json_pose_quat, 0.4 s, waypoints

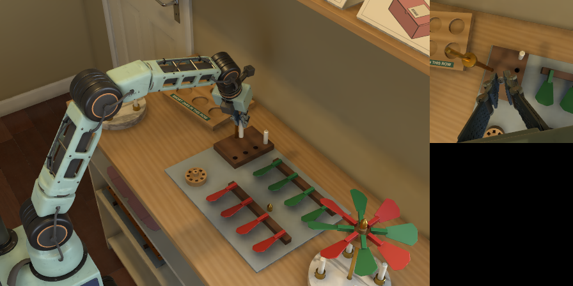R 659 52 1003, 36 20 -91, 50 -87 0, 12. Base. Camera -91 -937 2019, 41 62 -67, 83 -56 -2
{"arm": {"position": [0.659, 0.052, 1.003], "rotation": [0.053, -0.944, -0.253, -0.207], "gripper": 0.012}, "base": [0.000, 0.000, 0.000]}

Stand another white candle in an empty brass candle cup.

{"arm": {"position": [0.560, 0.183, 1.024], "rotation": [0.060, -0.938, -0.276, -0.202], "gripper": 0.000}}
